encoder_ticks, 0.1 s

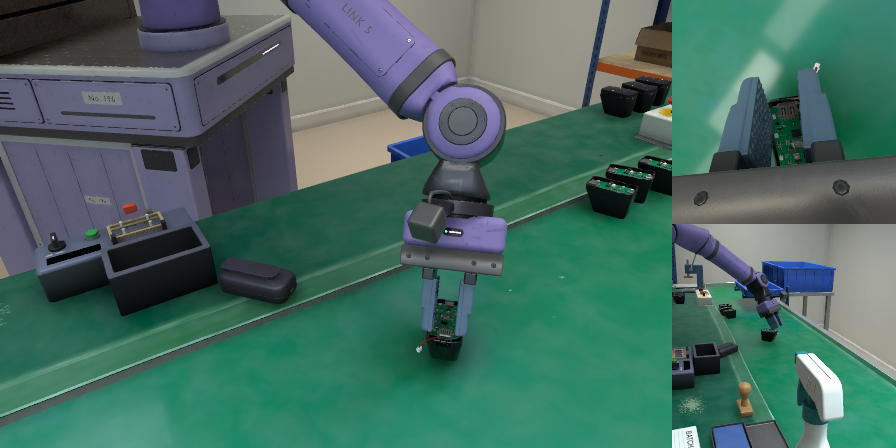R joints 51 81 29 49 -73 49 -92, 855 -697 62, 0 -51 -86, -100 0 0, 21. Camera 878 -1100 413, -26 82 -51, 96 28 -5
2633,2968,2373,2610,1221,2602,1007,21

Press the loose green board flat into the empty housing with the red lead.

2631,2966,2368,2617,1216,2598,1017,0
